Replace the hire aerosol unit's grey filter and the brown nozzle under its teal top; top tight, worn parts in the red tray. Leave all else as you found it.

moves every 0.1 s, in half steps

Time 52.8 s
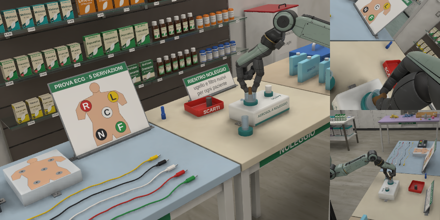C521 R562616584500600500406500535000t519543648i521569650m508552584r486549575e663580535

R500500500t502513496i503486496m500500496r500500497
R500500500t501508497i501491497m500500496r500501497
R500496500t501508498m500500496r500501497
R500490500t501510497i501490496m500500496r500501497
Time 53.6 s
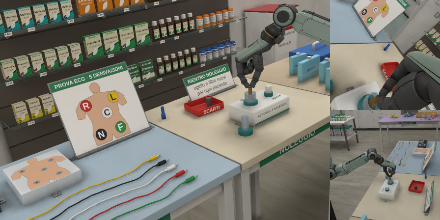C521 R562610584500600500406500535000t520549647i523563648m508554576r486551568e662580535

R501462498
R501474498501500498500t502511496i502489496
R500486500t500495502i499505502m500499514r500497512
Rt499498502i499502502
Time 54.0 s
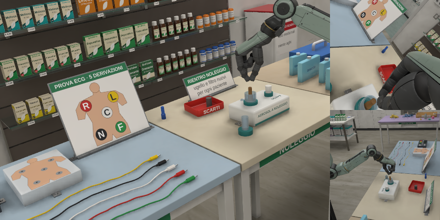C521 R562605584500600501406500535000t520547648i522565649m508552584r486549575e660580536

R500500500t500500502i500500502
Rt500503501i500496501
Rt500502500
R500506500t500498500i500501500
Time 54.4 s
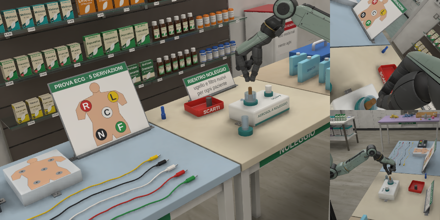C521 R562606584500600500406500535000t519547649i522563651m508553590r486548580e660580536

R501512498t500491499i499510500
R500516497t500487500i498515500
R500518497t500489500i498513499
R501518498
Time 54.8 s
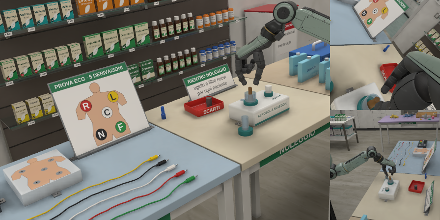C521 R562609583500600500406500535011t519535649i521577650m508553590r486548580e661580535

R501512498
R501506498i500501500
hold
hold
hold
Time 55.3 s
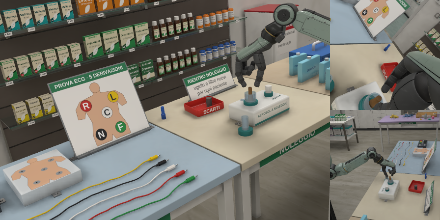C521 R562611583500600500406500535013t519534649i521578650m508553590r486548580e662580535

R500506500t500505500i500496500
R500514500t500506500i500495500
R498518499t500506500i501494500
R498518499t500506500i501494500
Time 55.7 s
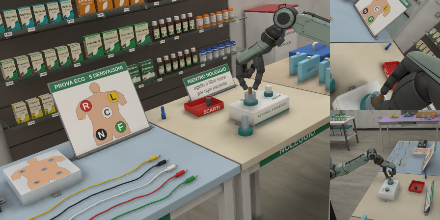C521 R562614583500600500406500535004t519540649i521573650m508553590r486548580e663580535

R500516500t500505500i501494500
R500512500t500505500i500499500
R500508500t501506498i501493498m500500499
Rt502518493i503481493m500500496r500500497
